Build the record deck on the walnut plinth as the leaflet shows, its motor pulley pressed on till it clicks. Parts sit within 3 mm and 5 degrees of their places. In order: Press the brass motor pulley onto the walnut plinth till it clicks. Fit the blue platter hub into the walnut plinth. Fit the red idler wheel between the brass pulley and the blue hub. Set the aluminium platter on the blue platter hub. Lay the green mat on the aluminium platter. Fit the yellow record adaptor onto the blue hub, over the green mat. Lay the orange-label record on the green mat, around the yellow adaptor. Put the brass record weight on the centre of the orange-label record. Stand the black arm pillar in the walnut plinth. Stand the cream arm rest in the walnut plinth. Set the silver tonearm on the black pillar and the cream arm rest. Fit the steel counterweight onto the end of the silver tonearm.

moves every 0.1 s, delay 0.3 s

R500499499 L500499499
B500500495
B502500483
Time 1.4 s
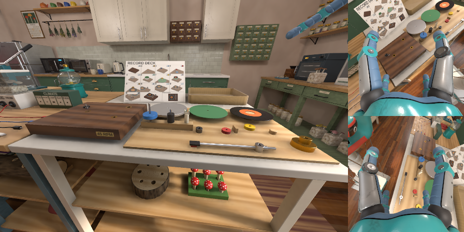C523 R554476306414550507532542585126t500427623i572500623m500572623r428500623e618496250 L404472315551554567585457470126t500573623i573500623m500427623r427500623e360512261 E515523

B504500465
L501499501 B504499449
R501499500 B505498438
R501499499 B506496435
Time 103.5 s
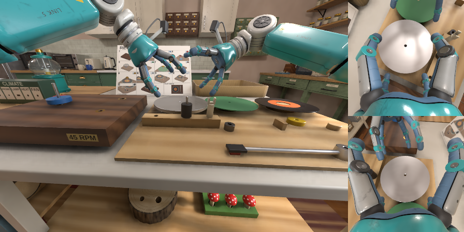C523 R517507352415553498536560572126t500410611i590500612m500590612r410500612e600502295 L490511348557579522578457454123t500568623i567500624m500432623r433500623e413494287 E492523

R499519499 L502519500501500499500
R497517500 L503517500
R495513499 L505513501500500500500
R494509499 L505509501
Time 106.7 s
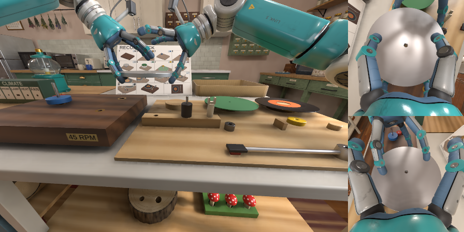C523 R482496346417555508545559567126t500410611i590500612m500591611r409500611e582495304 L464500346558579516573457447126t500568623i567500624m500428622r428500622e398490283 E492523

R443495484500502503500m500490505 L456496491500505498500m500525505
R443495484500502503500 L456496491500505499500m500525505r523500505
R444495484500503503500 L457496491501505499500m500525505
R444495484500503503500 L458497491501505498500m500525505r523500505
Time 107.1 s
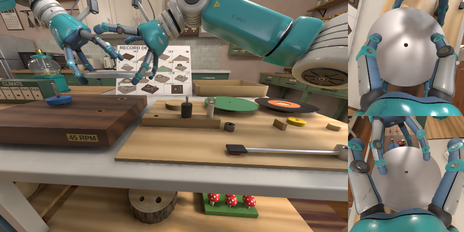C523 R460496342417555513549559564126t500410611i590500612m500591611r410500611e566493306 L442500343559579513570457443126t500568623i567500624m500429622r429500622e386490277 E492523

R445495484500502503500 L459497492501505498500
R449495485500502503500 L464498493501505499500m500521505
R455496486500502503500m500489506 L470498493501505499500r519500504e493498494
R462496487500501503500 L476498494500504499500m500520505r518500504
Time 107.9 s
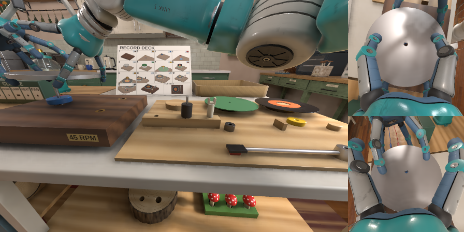C523 R425497336419555521556559559126t500410611i590500612m500591611r410500611e535485301 L406501338560580507564457436122t500568623i567500624m500433624r434500623e374487268 E492523

Rm500488506 L506498499
Lm500519503
Lr517500503
Rm500488507 L508497499r516500503
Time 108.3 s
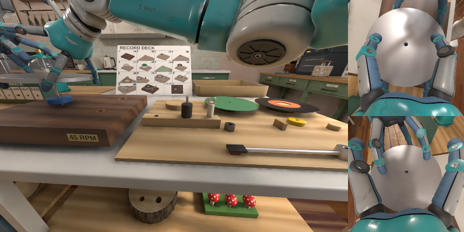C523 R422499335420555522556559558126t500410611i590500612m500591611r410500611e532485300 L403502337560579507564457436121t500568623i567500624m500433624r433500624e372485266 E492523

R493495492500499502500r505500504 L509498497
R494497490m500487507 L509500496500502497500m500517503
R494497490501498502500 L508501496m500517504r515500504
R494498492501498501500 L508502497501501497500
R493498493 L508500498m500516504
R493498493500498503500m500486507r507500504 L508499498
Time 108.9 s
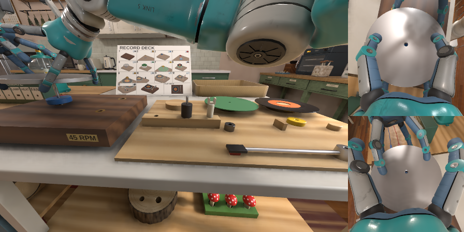C523 R422499334420556522557558558126t500410611i590500612m500592611r409500611e532485300 L403503336561579506563456436121t500568623i567500624m500434623r433500623e372486266 E492523

R494498494m500485508 L508500499m500516504r516500504
R494498495r508500505 L508501500
R493499494 L508501499
R494499494 L508501499
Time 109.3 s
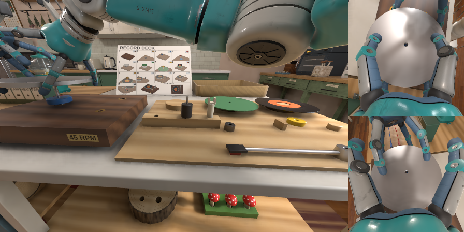C523 R422501334421557522558558558126t500410611i590500612m500591611r409500611e532485300 L403504336562578506562456436122t500568623i567500624m500433623r432500623e371488265 E492523

R494498494m500485508
Lr515500503
hold
hold
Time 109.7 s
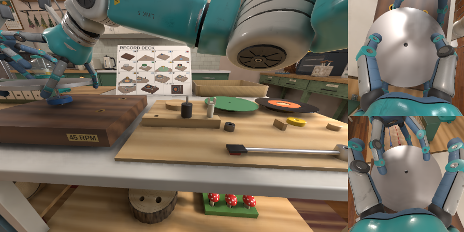C523 R422502333421557522557558558126t500410611i590500612m500591611r410500611e532486299 L403506335562578506562456436123t500568623i567500624m500432623r432500623e371488264 E492523

R494499495 L508501500
R494503495m500484508 L508505499
R493505494 L508507499m500516503
R493504494 L508506500
R494504494e496510496 L508506500
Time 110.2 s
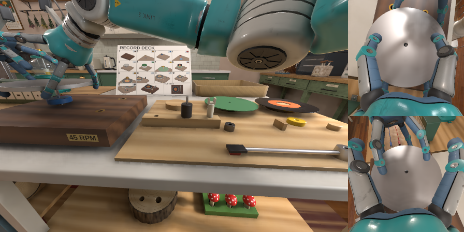C523 R422504334421557522557558558126t500410611i590500612m500591611r410500611e532487299 L403508336562578506562456436123t500568623i567500624m500432623r433500623e371489264 E492523

R494505494m500484508 L508507500r514500504
R493505494r508500505 L508507500m500515504
R493503494 L508505499m500514504r514500504
R494500494 L508502499r514500504
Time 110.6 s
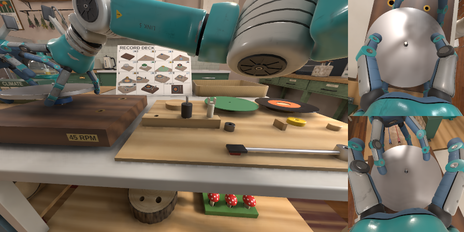C523 R422508333421557522558558558126t500410611i590500612m500590611r410500611e532491299 L403512336562578506562456436122t500568623i567500624m500433623r433500623e371491263 E492523

hold
Rm500485508
hold
Rt500503503i496500503m500492505r504500503 Lt500495500i497500499m500508502r507500502
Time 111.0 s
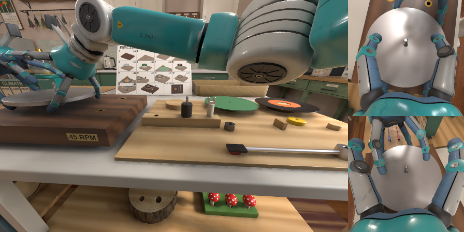C523 R422511333421557522558558558126t500410611i590500612m500590611r410500611e532492298 L403515335562578506562456436123t500568623i567500624m500432623r432500623e371492263 E492523

R497496494t500511508i488500508m500498502r501500501 L505497499t500487501i489500500m500502501r502500501
R501496493t500511508i488500508m500499501 L501498499t500488500i489500499m500501500r501500500
R505496493t500512508i488500508m500499501r500500501 L497498499t500492500i489500500r501500501
R508497494t500501500i497500501m500495503r505500503 L492498498t500496500i489500500
R510496496t500510503i482500506m500480511r520500510 L489496498t500497500i488500500
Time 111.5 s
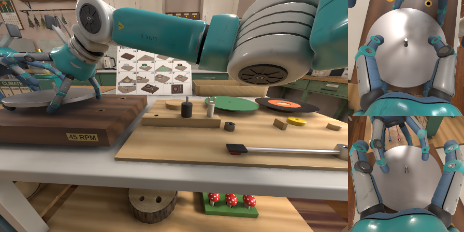C523 R422511333420556522557558558126t500417617i584500616m500593610r409500611e533492298 L403515335562578506562455435115t500560624i561500623m500431623r430500623e371493263 E492523

R510494497500500500500t500527506i457500506m500457515r544500514 L489494498t500497500i488500500
R510487497t500539506i441500500m500443510r558500508 L491487498t500496500i488500500m500499500r499500500
R507478497t500531502i452500495m500448504r551500502 L492480498t500496500i488500500r499500500
R503471499t500480496i532500496m500512499r493500500 L495477498t500496500i488500500
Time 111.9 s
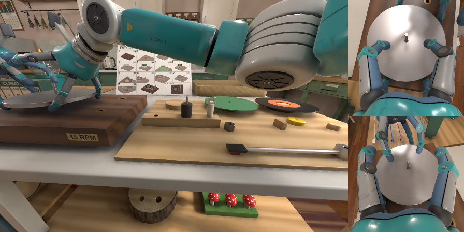C523 R425510331419555521555559559126t500427622i569500623m500583616r421500618e537494300 L400514335563577506561455435107t500553623i547500623m500433623r431500623e371492263 E492523

R501460498m500523497r486500498 L501478498t500496500i488500500
R512457498502500498500t500473496m500525494r485500497 L510477497503498504500t500496500i488500500
R524468500503501493500r495500499 L518479499505497507500t500496500i489500500
R537482506504502489500m500498501r501500500 L525485501507496509500t500497500i494500500
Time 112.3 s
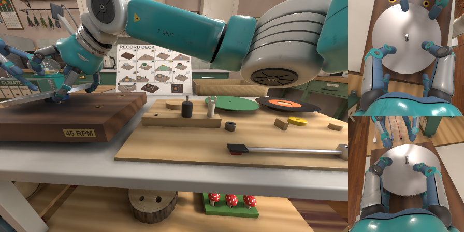C523 R428505330420556521556559558108t500444627i543500628m500566625r430500624e540493301 L397506335563577506561455435104t500548623i533500623m500432623r430500623e370488263 E492523

R548489508504502486500m500494502r504500501 L532489501508495511500t500497500i496500500
R552494506505503484500 L536493500509494513500t500497500
R551499505507504483500r501500500e529487507 L537496501510494513500t500496500
R548502506507504483500 L538499501510494512500t500492500
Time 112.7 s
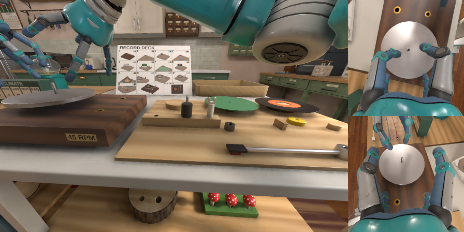C523 R441494332427563525563549560126t500427623i572500623m500578621r425500622e546484305 L405499336554583516569468435099t500544623i522500623m500432623r430500623e369485263 E492523

R546502506507504483500 L539501501510494512500t500489500
R547501506507503484500 L541502502510494512500t500488500
R549502506506503486500 L542502502511494512500t500487500
R552503507504502489500 L545503502510494511500t500495499i495500498m500507502r505500501e524502523
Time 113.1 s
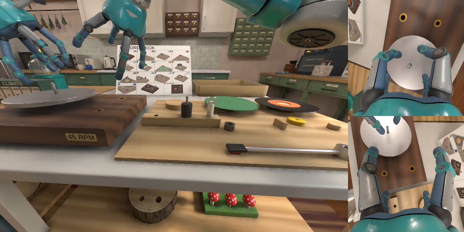C523 R466494336449578537578523559126t500427623i573500623m500574622r427500623e562476309 L424499337532588535579495440091t500535623i521500623m500432623r430500623e371484265 E492523

R553502507503501492500 L548504502509494508500t500487494i480500490m500529502r527500503
R553502507503501493500 L549504502506496503500t500496500i501500500m500507500r506500500
R553502507502501493500 L549503502503498498500m500507498r506500498
R552502507502500493500 L548503503501498495500m500506498r503500497
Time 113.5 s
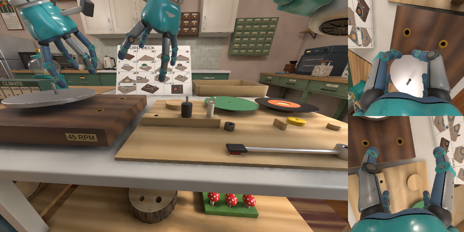C523 R486495338463582543582506557126t500427623i573500623m500574622r427500623e573473309 L440501338516586548583514447076t500525623i518500622m500435624r433500624e378484272 E492523

R552502507502500494500 L548504504500499494500i505500502r507500498
R553502507502500495500 L549504503499500493500m500511500r510500499
R553502507501500496500 L548504503499500491500m500512500r512500500e533510512
R552502508497498502500 L545503503497501488500m500512500r512500500e530513508
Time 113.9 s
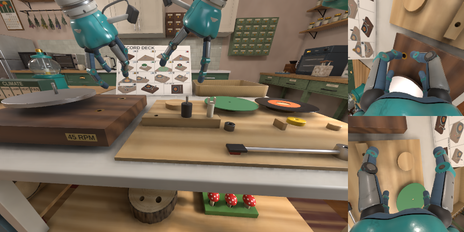C523 R513497342472584547582495557126t500427623i573500623m500574622r427500623e597472303 L465503340517584552586513451056t500521623i520500623m500452623r448500623e396486283 E492523

R551502508494495509500 L542504503495502486500m500512500r512500500
R547502507492494513500 L539503503495503485500m500512500r512500500
R543501506492494515500 L536503502495503484500m500512500r512500500
R539501507492494515500 L534503503495503483500m500511500r512500500
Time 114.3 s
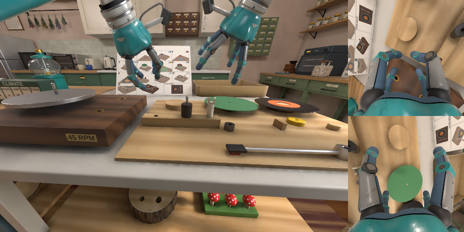C523 R533499345470585544581498559126t500427623i573500623m500574622r427500623e611472295 L483506341530582549586498450045t500521623i521500623m500463623r459500623e407489287 E492523

R538501507492494515500 L535504504495503484500m500506500r511500500
R537501506493494516500 L537505504496503484500m500504500r505500500
R535502505493494516500 L537506504496503483500r505500500
R532505506493495516500 L536507505497502484500e524519496
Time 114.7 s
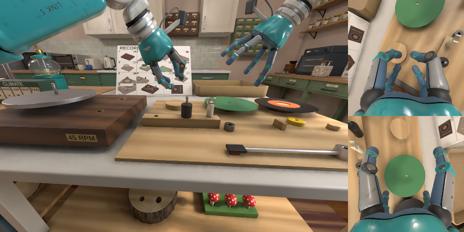C523 R552500347448580530573523565126t500427623i573500623m500574622r427500623e627475281 L500508343551576540581474447031t500521623i521500623m500477623r473500623e415495287 E492523

R528507507494495515500 L535507507498502485500e525517495
R519511507495495513500 L531509507498502487500e523513495
R507513506496496511500 L525508506498501489500
R497512504496497509500 L519507504499501492500
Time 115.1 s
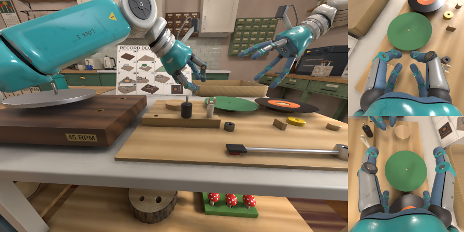C523 R568502350426565516557549567126t500427623i573500623m500574622r427500623e631483274 L518512345571562533568450447029t500521623i521500623m500479623r479500623e428503286 E492523

R492508502497498506500 L514505503500501495500
R494503500 L507502502
hold
hold
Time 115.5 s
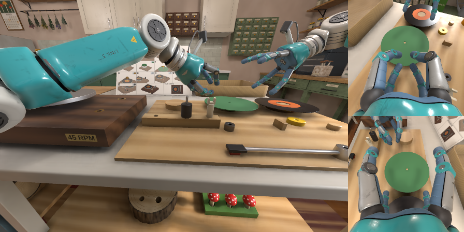C523 R568507352417555509546559566126t500427623i573500623m500574622r427500623e628488276 L527515347579554530561441447029t500521623i521500623m500479623r479500623e434506284 E492523

hold
R502510501500501499500 L494510499500499501500
R504521503501501498500 L490521500499498501500
R502523502 L494524500
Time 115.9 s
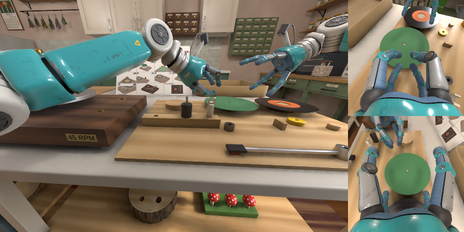C523 R567508352416554508545560566126t500427623i573500623m500574622r427500623e628490277 L528516348579553530560441447029t500521623i521500623m500479623r479500623e436506284 E492523

R499518500 L500521500
R498513499 L503517500
R498510499 L504514500
R497508500 L506508502
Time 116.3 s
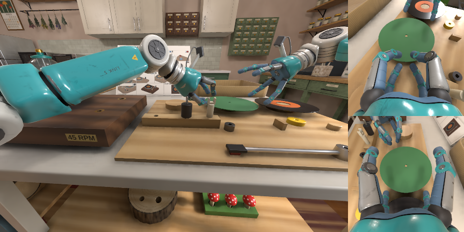C523 R568516353417555509547559566126t500427623i573500623m500574622r427500623e627493276 L525525348578554531562441448029t500521623i521500623m500479623r479500623e434510282 E492523

R497506500 L508503503
R496504500 L510499503
R495503499 L509498502
R496501499 L505499501
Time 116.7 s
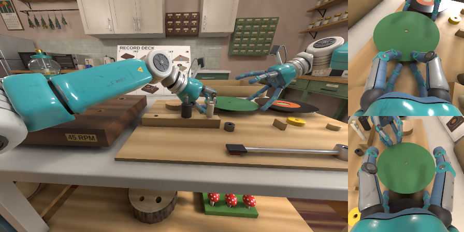C523 R567522353417556509547559566126t500427623i573500623m500574622r427500623e626496277 L528530349578554531562441448029t500521623i521500623m500479623r479500623e437511281 E492523

hold
L500498499
hold
Lt500496500i495500500m500505500r504500500
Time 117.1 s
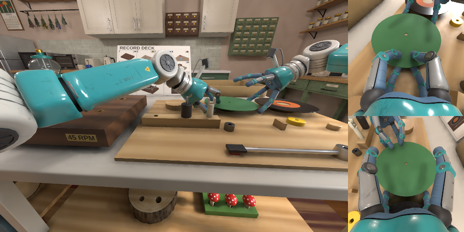C523 R565523353417556509547559566126t500427623i573500623m500574622r427500623e625496277 L530531350578554531562441448029t500521623i521500623m500479623r479500623e440510282 E492523

Lt500495500m500506500r505500500
Lt500495500i494500500m500506500r505500500
Lt500495500i494500500m500506500r505500500
Lt500495500i494500500m500506500r506500500
Lt500495500i494500500m500506500r506500500
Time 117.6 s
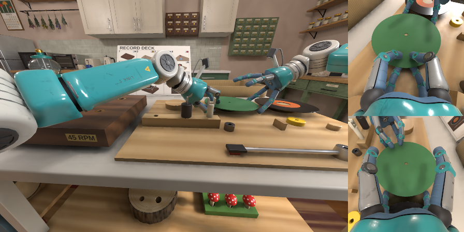C523 R565523353417556509547559566126t500427623i573500623m500574622r427500623e625496277 L531530350578554531562441448023t500518623i518500624m500482624r482500623e440510282 E492523

Lt500495499i494500499m500507499r506500499
Lt500495500i499500499m500502499r501500499
Lt500498500i496500498m500504498r503500499
Lt500497498i490500495m500510495r509500496
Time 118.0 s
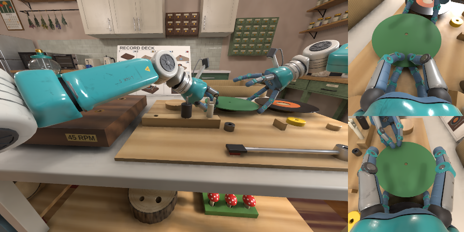C523 R565523353417556510547559566126t500427623i573500623m500574622r427500623e625496277 L530530350578554531562441448012t500512623i513500624m500487624r487500624e440510282 E492523

R499498499 Lt500497497m500511495r510500495
R497497499500501499500 L500498500i491500496
R495496500499501499500 L500496500499501501500r508500496
R496493500 L501492499
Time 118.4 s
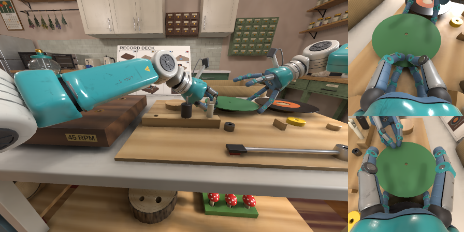C523 R565523353417556510547559566126t500427623i573500623m500574622r427500623e625496277 L530530350578554531562441448009t500510624i512500624m500488625r488500624e440510282 E492523

R498488499m500499501 L501488499
R499481498 L500482499
R499476498m500496502 L500476498
R498470499 L498470498e498491505
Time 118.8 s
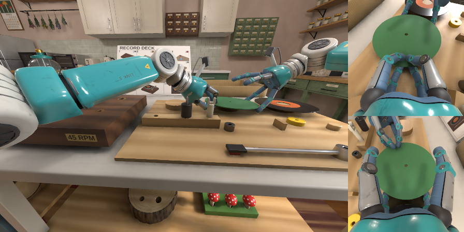C523 R564521353418556510548559565126t500427623i573500623m500576622r427500623e625495277 L531528350578555530561441448008t500509622i511500624m500489624r488500624e440508282 E492523

R495464498m500495502 L495466498
R487461496m500495502 L487462498
R478460495m500495502 L478461497500501500500
R467467493500501500500m500494502 L468468494
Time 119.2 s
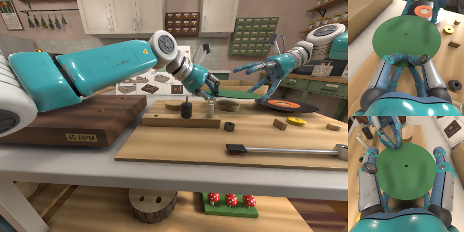C523 R563510353418556510548559565126t500427623i573500623m500575622r427500623e626490279 L530517350578555530561440448008t500509622i511500624m500489624r488500624e438504285 E492523

R459476492 L460477493
R454486491m500494502 L455487493
R452493491 L453494493500501501500e466510492
R451497491500501501500 L452498492
